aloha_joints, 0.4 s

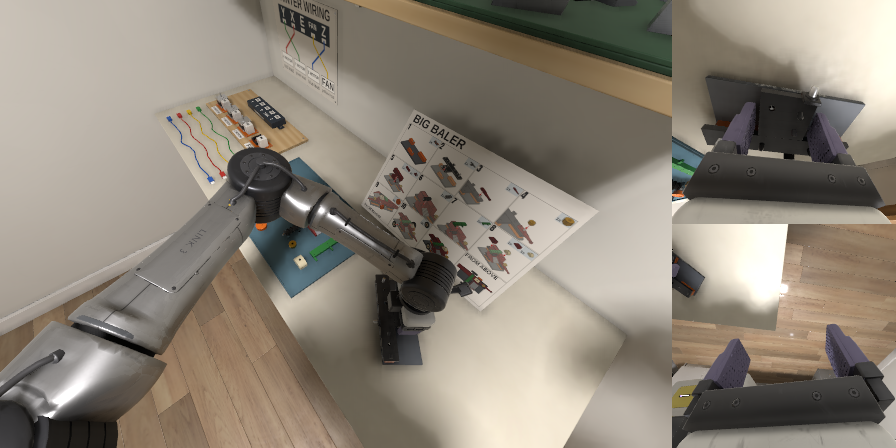R joints 142 72 -114 134 119 -99 61, 317 -317 318, 0 0 -100, 0 -100 0, 94. L joints 86 18 -104 105 83 -77 31, 446 7 39, 0 1 -100, -84 -55 0, 65. Torso joints 425. Base. Head 34 54. Camera 221 41 604, 49 33 -81, 55 -83 0
[1.509, 0.310, -1.813, 1.826, 1.445, -1.340, 0.548, 0.69, 2.486, 1.260, -1.989, 2.337, 2.079, -1.722, 1.058, 1.00, 0.425, 0.000, 0.000, 0.000, 0.587, 0.941]

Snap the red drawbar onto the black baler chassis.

[1.568, 0.415, -1.775, 1.934, 1.495, -1.387, 0.519, 0.30, 2.485, 1.259, -1.989, 2.339, 2.080, -1.718, 1.061, 1.00, 0.425, 0.000, 0.000, 0.000, 0.586, 0.941]
